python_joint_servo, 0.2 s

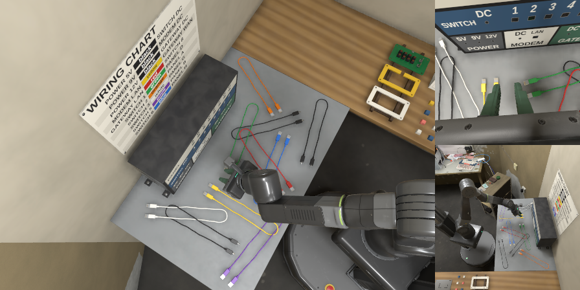R joints -39 35 96 -33 23 51, 575 281 885, 51 14 -85, 27 -96 0, 23. Torso joints 358. Base. Camera 436 434 1878, 23 -20 -95, -68 -73 -1
arm.servo_j([-0.673, 0.606, 1.675, -0.577, 0.395, 0.888])
arm.gripper.move(0.023)
torso.move(0.358)
base.move(0.000, 0.000, 0.000)

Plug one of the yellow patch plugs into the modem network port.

arm.servo_j([-0.700, 0.711, 1.660, -0.711, 0.335, 1.057])
